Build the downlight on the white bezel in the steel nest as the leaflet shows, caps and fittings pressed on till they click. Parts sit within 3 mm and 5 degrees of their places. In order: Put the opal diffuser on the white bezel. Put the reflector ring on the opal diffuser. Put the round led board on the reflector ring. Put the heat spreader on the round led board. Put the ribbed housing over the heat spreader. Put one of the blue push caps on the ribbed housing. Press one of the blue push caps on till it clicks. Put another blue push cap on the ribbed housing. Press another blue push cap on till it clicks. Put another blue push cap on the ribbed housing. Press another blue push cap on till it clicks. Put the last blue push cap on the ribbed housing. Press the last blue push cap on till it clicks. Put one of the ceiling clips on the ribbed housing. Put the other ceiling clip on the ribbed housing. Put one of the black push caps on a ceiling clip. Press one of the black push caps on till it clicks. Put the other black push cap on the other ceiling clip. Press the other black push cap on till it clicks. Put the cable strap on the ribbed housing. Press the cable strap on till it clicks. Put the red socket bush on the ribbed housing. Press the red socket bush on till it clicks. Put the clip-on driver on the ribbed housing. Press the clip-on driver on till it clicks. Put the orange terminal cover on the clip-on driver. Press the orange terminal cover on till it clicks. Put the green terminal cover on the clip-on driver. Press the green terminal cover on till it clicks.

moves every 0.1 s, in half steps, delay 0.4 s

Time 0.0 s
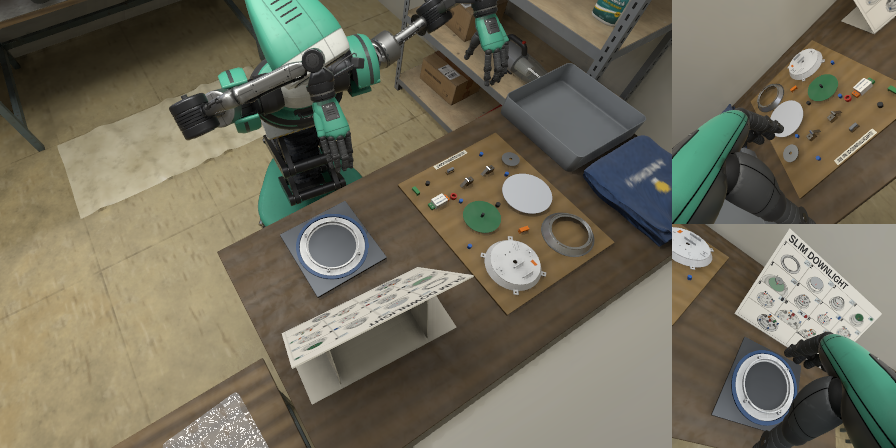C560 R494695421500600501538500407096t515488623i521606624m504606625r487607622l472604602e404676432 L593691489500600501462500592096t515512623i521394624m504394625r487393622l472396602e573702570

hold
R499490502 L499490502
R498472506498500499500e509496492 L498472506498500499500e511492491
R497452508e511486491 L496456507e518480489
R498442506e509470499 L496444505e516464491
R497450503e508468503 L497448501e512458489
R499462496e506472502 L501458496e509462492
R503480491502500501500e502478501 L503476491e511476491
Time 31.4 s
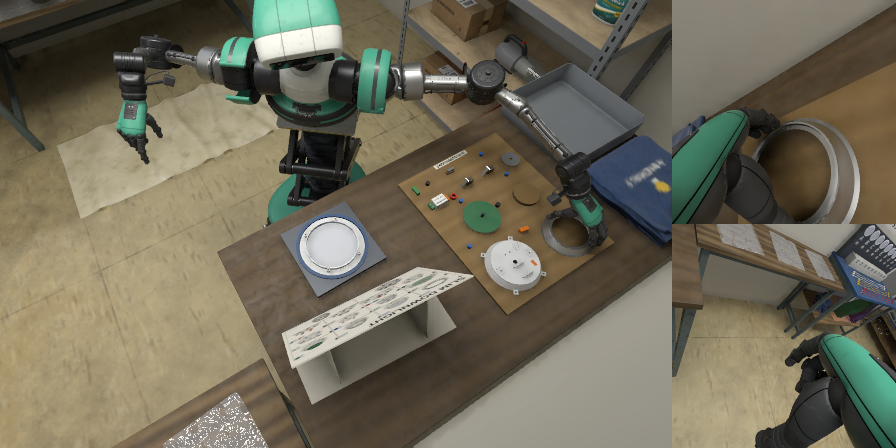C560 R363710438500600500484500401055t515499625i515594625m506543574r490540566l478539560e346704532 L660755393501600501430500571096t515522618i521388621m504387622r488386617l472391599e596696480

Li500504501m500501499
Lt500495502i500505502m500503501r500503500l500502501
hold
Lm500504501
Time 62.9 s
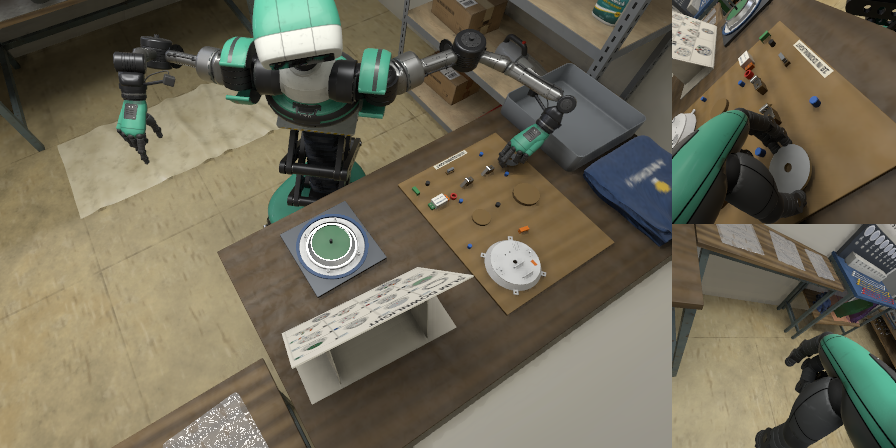C560 R363710438500600500484500401055t515499625i515594625m506543574r490540566l478539560e346704532 L632756461500600500587499549049t515485624i524421626m507421625r491460560l479460554e591699519

L480436489r500499499l500499499
L453436476
L425448460500498500500
L407466451r500498499
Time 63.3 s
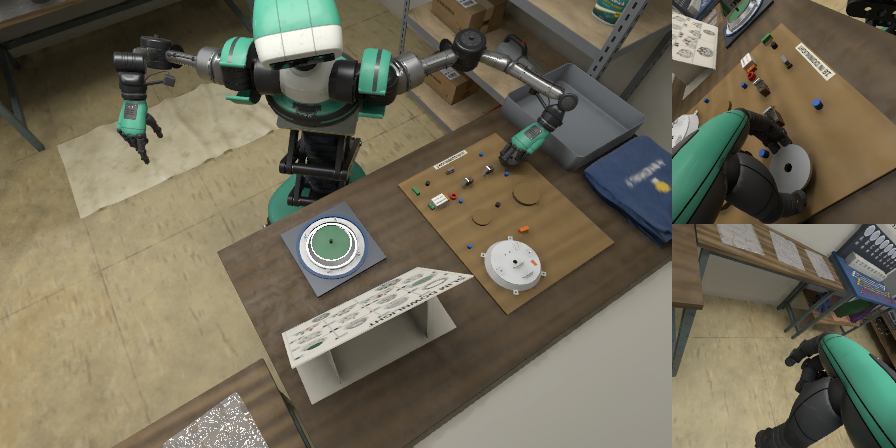C560 R363710438500600500484500401055t515499625i515594625m506543574r490540566l478539560e346704532 L632752461500600500587499549049t515485624i524421626m507421625r490459557l478459552e590697519

L399484449
L397494448499498502500
L396496445499496502500
L396496445
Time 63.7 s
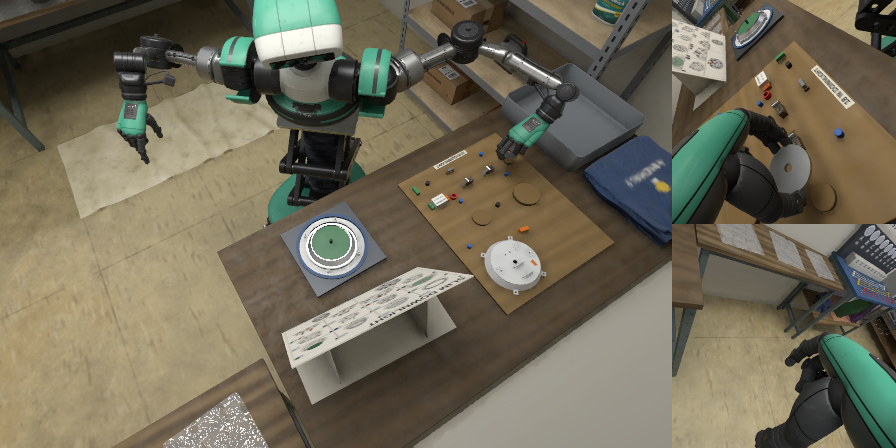C560 R363710438500600500484500401055t515499625i515594625m506543574r490540566l478539560e346704532 L621740455501600501587499550049t515485624i524421626m507421625r490458556l478458551e588693524

L396496445499496502500
L396496445
L396496445
L398498446497498503500
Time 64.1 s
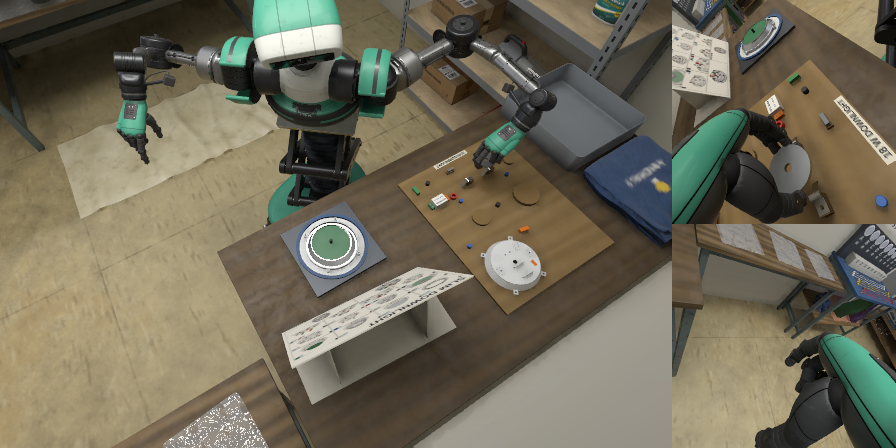C560 R363710438500600500484500401055t515499625i515594625m506543574r490540566l478539560e346704532 L600739444501600501586498551049t515485624i524421626m507421625r490457556l478458551e586692526

L398496446497496501500
L398496446
L396496445499498502500
L396498445
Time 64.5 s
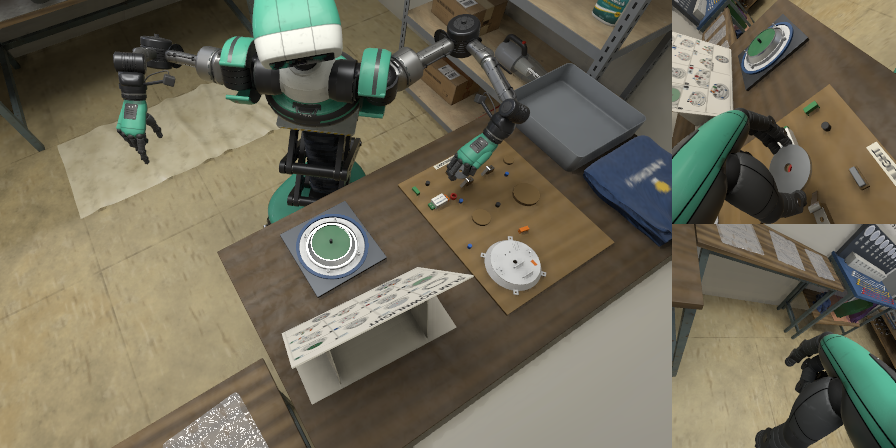C560 R363710438500600500484500401055t515499625i515594625m506543574r490540566l478539560e346704532 L579738433501600501585498553049t515485624i524421626m507421625r490457556l478458551e588691523

L398498446497496501500
L398496446
L398496446
L396496445499498502500
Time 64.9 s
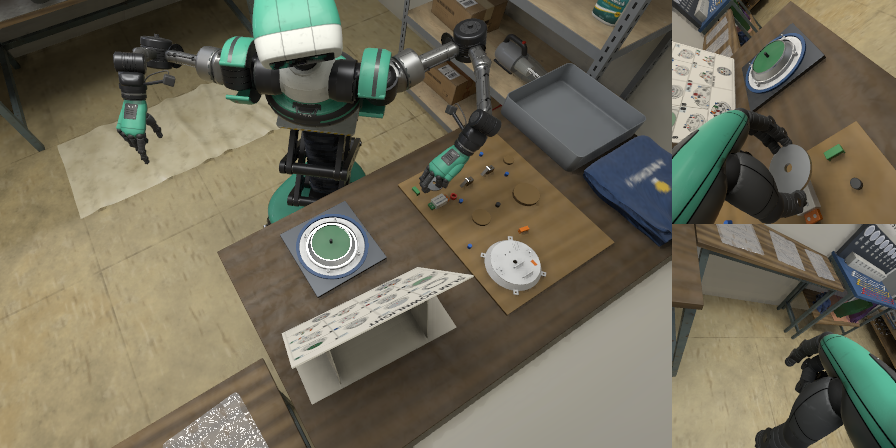C560 R363710438500600500484500401055t515499625i515594625m506543574r490540566l478539560e346704532 L558738422501600501584499554049t515485624i524421626m507421625r490457556l478458551e592689512

L397496444499496502500
L397496444
L397496444497498501500
L397496444
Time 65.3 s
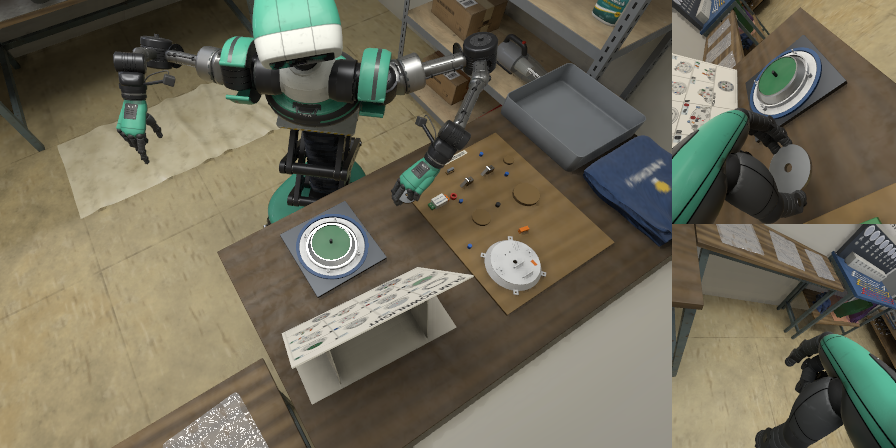C560 R363710438500600500484500401055t515499625i515594625m506543574r490540566l478539560e346704532 L537738411501600500583499556049t515485624i524421626m507421625r490457556l478458551e596691493

L397496444498496499500
L397496444
L398500446496496501500
L407512451
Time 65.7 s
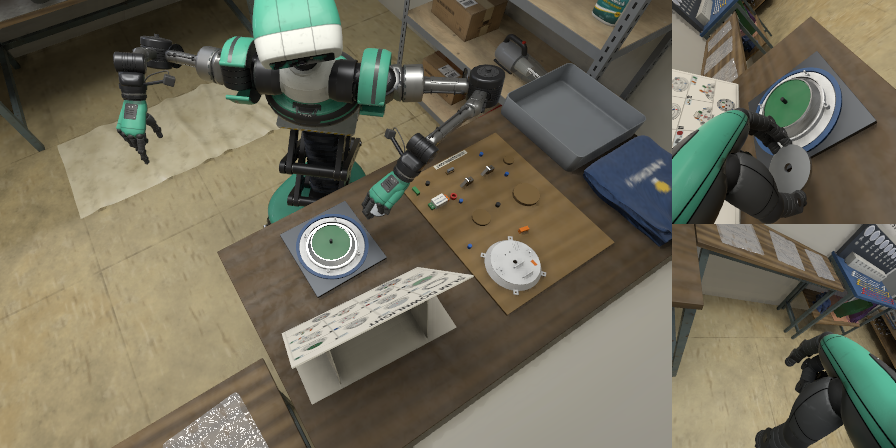C560 R363710438500600500484500401055t515499625i515594625m506543574r490540566l478539560e346704532 L516737399500600501582500557049t515485624i524421626m507421625r490457556l478458551e594703467

L423524459
L452536473498498499500
L477540486
L494532494
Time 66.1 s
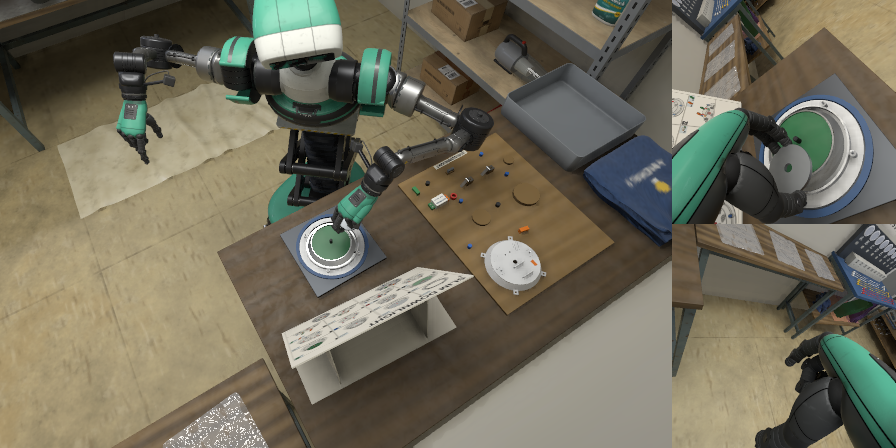C560 R363710438500600500484500401055t515499625i515594625m506543574r490540566l478539560e346704532 L496738389500600500581500559049t515485624i524421626m507421625r490457556l478458551e581715444

L499516497
L498504499
L500502500
hold
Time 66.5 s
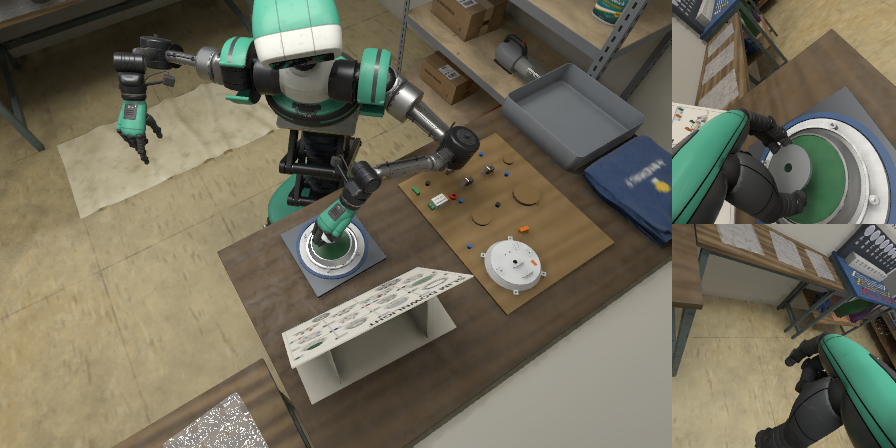C560 R363710438500600500484500401055t515499625i515594625m506543574r490540566l478539560e346704532 L487745384500600500580500560049t515485624i524421626m507421625r490457556l478458551e576719439

hold
hold
L502500501
L503502499502498501500
